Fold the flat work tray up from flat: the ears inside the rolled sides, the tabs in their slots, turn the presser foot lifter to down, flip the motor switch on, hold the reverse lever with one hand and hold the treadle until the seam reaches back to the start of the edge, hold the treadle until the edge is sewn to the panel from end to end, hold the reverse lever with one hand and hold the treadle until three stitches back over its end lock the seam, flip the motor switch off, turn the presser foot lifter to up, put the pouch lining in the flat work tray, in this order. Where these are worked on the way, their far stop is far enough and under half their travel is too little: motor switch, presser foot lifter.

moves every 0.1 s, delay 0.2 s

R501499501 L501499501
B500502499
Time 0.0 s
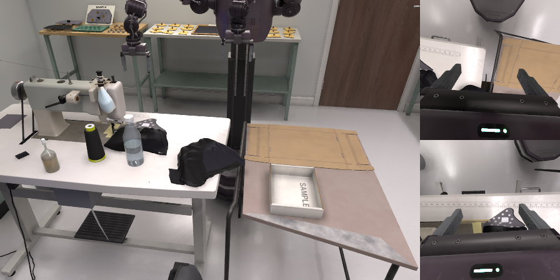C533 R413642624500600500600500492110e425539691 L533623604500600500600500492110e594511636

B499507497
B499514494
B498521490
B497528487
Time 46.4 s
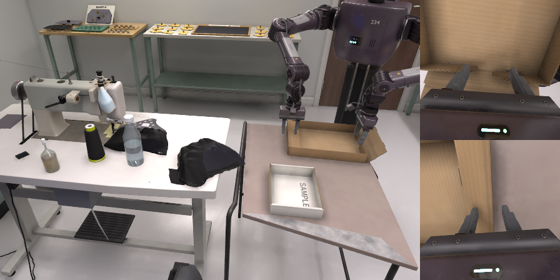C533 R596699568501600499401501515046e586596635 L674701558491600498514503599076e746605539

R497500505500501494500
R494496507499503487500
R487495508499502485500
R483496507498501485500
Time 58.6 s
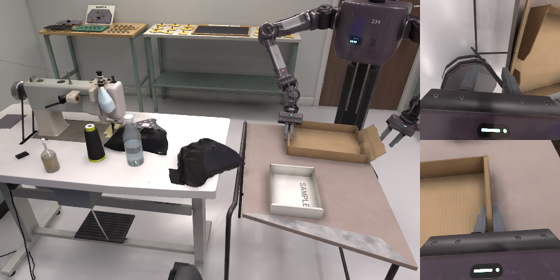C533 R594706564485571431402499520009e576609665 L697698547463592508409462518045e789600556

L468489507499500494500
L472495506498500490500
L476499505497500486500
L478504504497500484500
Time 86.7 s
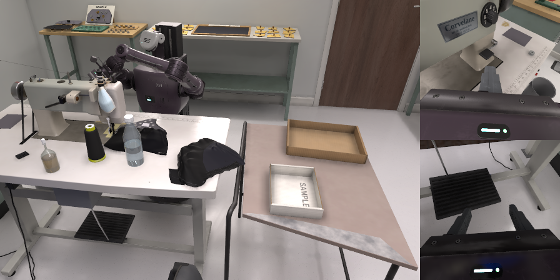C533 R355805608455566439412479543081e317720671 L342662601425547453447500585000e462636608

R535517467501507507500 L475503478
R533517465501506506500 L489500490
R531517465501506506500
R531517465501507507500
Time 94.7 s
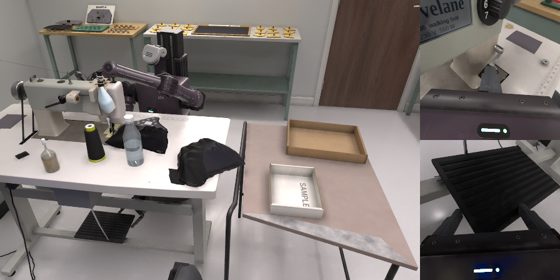C533 R378851574434557450428470562110e373764656 L325674590424544453447499585000e450657612

L501482501
R497507499493504492500 L500481501
R497512500491505489500 L500488501
R498518500488506487500
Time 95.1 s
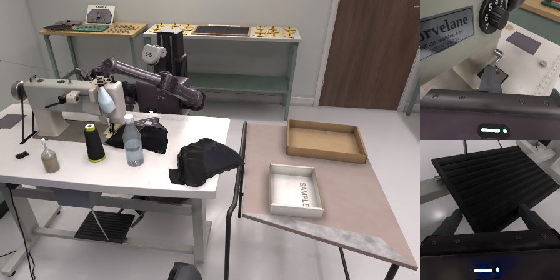C533 R378851574434557450428470562110e373764656 L326669590425546453447500585000e450655614

R499519501488506486500
R499518501489506486500
R499515502490506487500
R499513502
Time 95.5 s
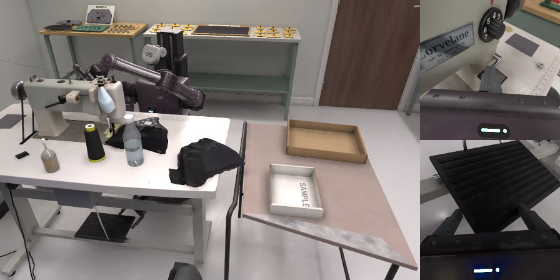C533 R378855574436557448427476564110e376764657 L326666590425547453447500585000e449653616

hold
hold
R499512502492506487500
hold
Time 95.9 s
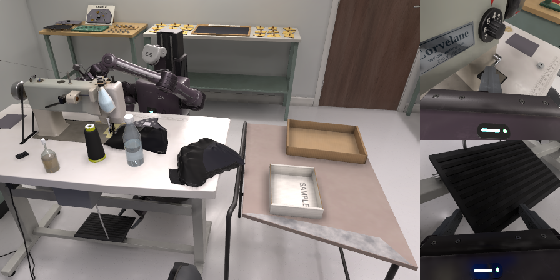C533 R378855574436556447427477565110e377764657 L326666590425547453447500585000e449653616

L498501499
L498502499
hold
hold
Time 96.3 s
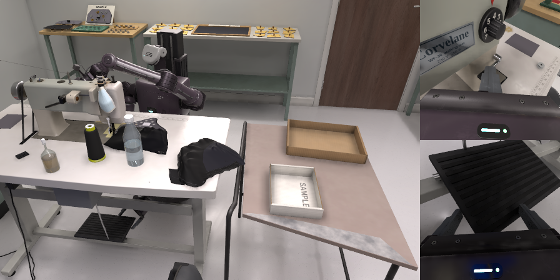C533 R378855574436556447427477565110e377764657 L326667590425547453447500585000e449654616

hold
L499500500
hold
hold
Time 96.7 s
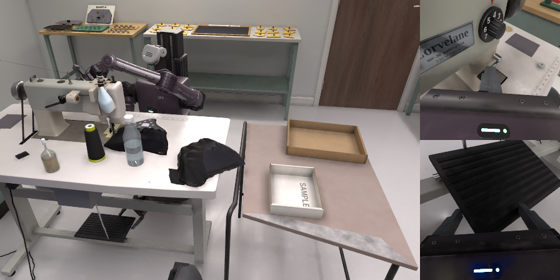C533 R378855574436556447427477565110e377764657 L326667590425547453447500585000e449654615

hold
hold
hold
hold
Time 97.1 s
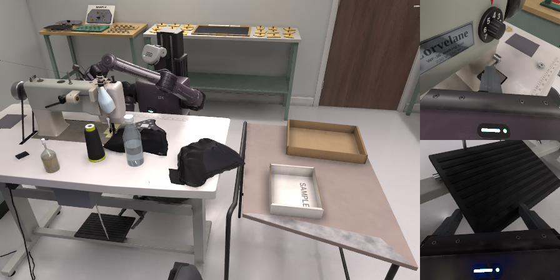C533 R378855574436556447427477565110e377764657 L326667590425547453447500585000e449654616

hold
hold
hold
hold
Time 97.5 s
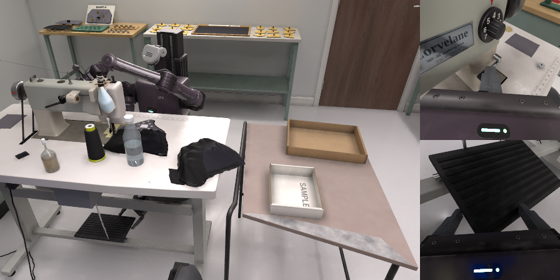C533 R378855574436556447427477565110e377764657 L326667590425547453447500585000e449654616

hold
hold
hold
hold
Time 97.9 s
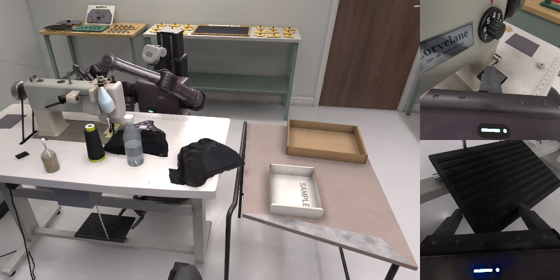C533 R378855574436556447427477565110e377764657 L326667590425547453447500585000e449654616

hold
hold
hold
hold
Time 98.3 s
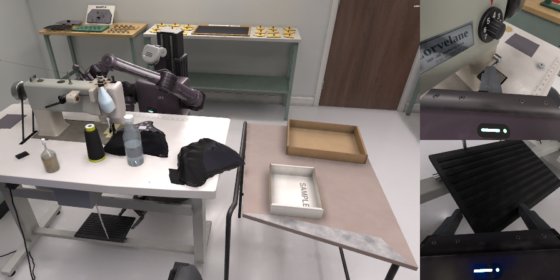C533 R378855574436556447427477565110e377764657 L326667590425547453447500585000e449654616

hold
hold
R499508501494505490500
R498505500496504492500
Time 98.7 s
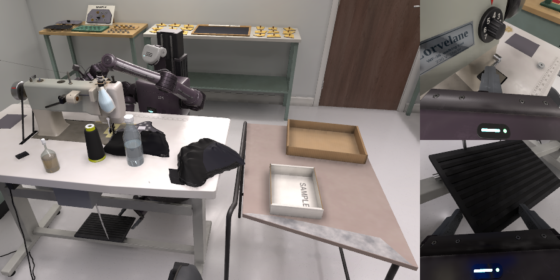C533 R378855574436556447427477565110e377764657 L326667590425547453447500585000e449654616

R498507500
hold
R498510500
hold
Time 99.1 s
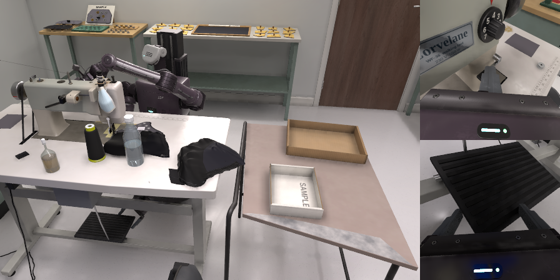C533 R378854574435556449427474564110e376764657 L326667590425547453447500585000e448654616

hold
hold
hold
hold
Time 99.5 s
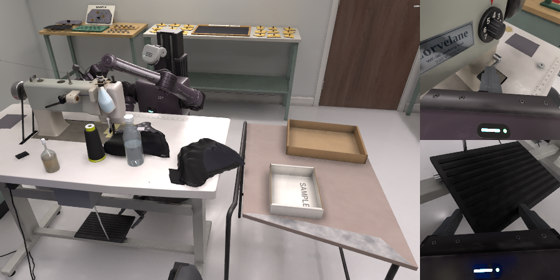C533 R378854574435556449427474564110e376764657 L326667590425547453447500585000e449654616

hold
hold
hold
R498510500
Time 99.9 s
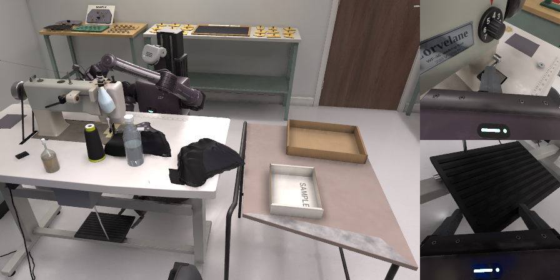C533 R378854574435556449427474564110e376764657 L326667590425547453447500585000e449654616

hold
hold
hold
hold
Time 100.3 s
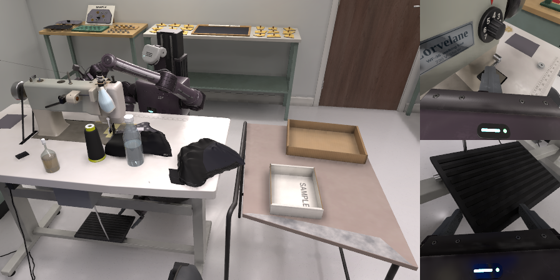C533 R378854574435556449427474564110e376764657 L326667590425547453447500585000e449654616

R498509500494504491500
R497505500495504492500
R497502499496504493500
R497501499496503493500
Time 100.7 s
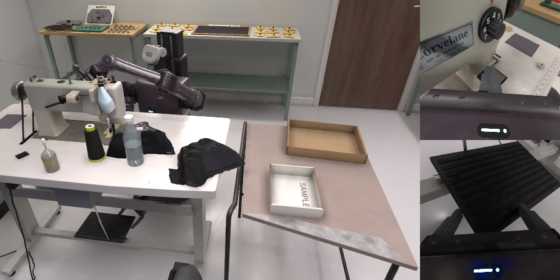C533 R378854574435556449427474564110e376764657 L326667590425547453447500585000e449654616

R497502499495503493500
hold
hold
hold
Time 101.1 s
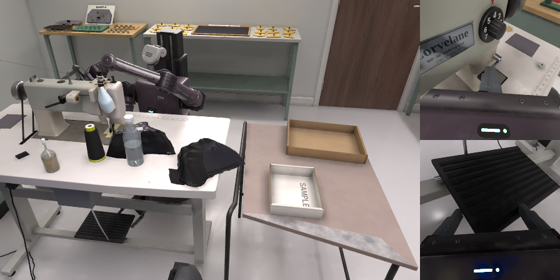C533 R378851574434556450428470562110e374764656 L326667589425547453447500585000e449654616

L500504500
L499508500
L498512500
L498514501
L498515501
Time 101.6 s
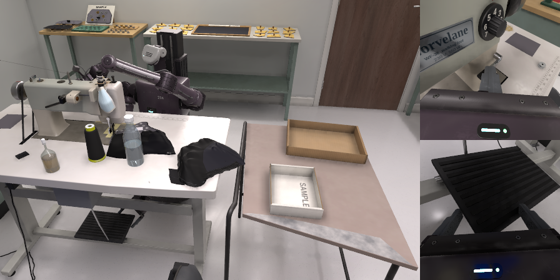C533 R378851574434556450428470562110e374763656 L326668589425547453447500585000e449654615

L498513501
L498511501
L498510501
L499510501
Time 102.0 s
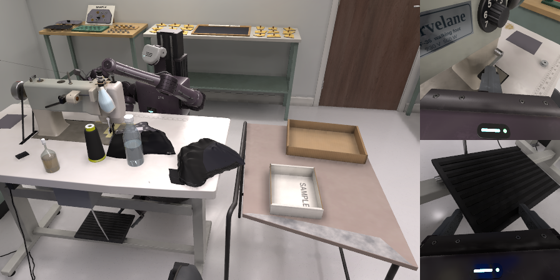C533 R378851574434556450428470562110e374763656 L325672589425546453447500585000e449656613

L499510501
L499510501
L500511501
R497512500492504490500 L500512501
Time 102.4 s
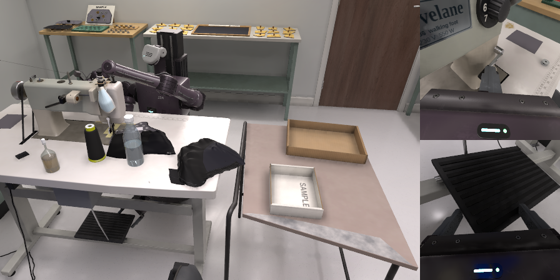C533 R378851574434556450428470562110e374763656 L325674589424545453447499585000e449656612

R498518500490505488500 L500513501
R498519501490505487500 L500514501
R499518501491505488500
R499516502492505489500
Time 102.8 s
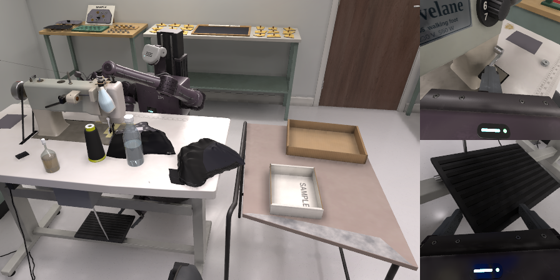C533 R378854574435556449427474564110e376764657 L325674590424544452447499585000e450657612

R499514502493505489500
hold
hold
hold
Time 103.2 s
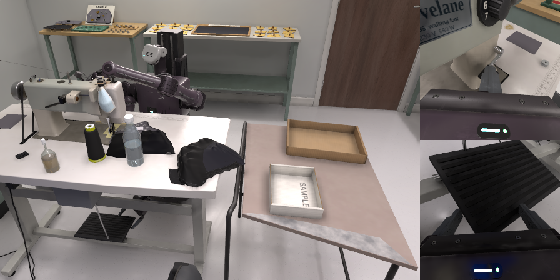C533 R378855574435556448427476565110e377764657 L325674590424543452447499585000e450657611

hold
hold
hold
hold
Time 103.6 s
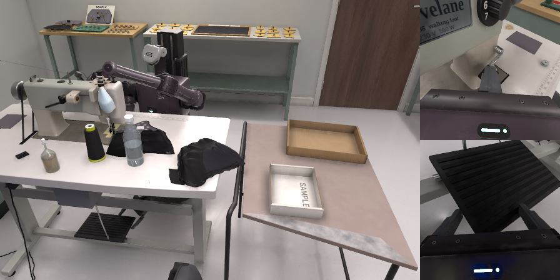C533 R378855574435556448427476565110e377764657 L325674590424543452447499585000e450657611

hold
hold
hold
hold
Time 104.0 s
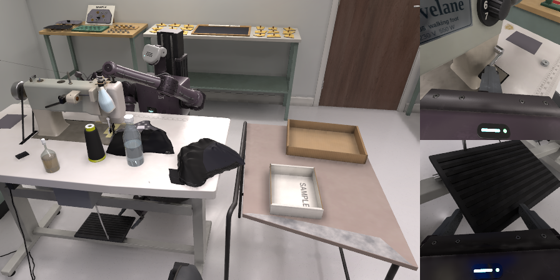C533 R378855574435556448427476565110e377764657 L325674590424543452447499585000e450657611

hold
hold
hold
hold
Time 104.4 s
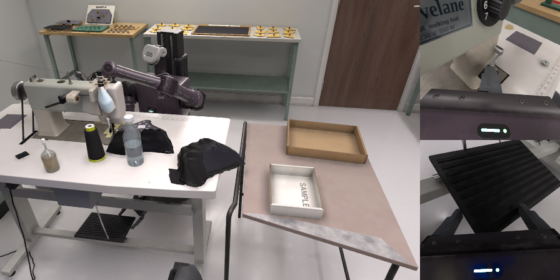C533 R378855574435556448427476565110e377764657 L325674590424543452447499585000e450657611

hold
hold
hold
R498505500496504491500
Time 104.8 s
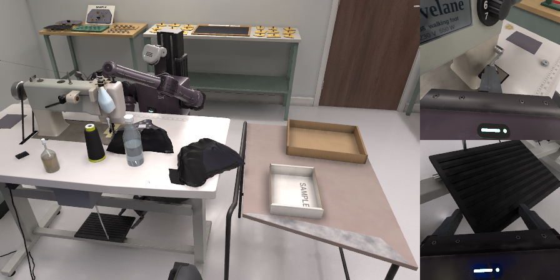C533 R378855574435556448427476565110e377764657 L325674590424544452447499585000e450657611

R497499499498503494500
R497499499497503494500
R497502499496503493500
R497504500
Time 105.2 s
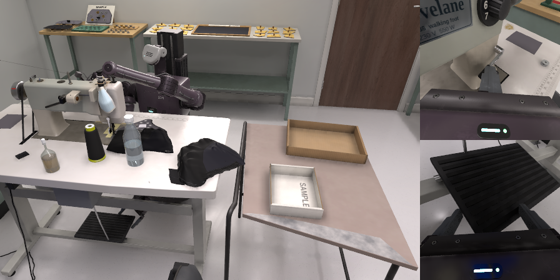C533 R378852574434556450428471563110e375764656 L325674590424544452447499585000e450657612

hold
hold
R497501500498502497500 L500499500
R497498500502500501500 L502486501
